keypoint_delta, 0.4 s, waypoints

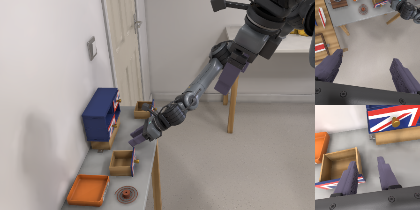R -134 733 938, -82 57 6, 6 0 100, 40. L 145 274 554, -28 93 25, 54 -7 84, 94. Base. Camera 819, -3 52 85, 100 5 0

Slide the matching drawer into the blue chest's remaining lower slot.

R544518437499497492495497492 L500500500 B500500500
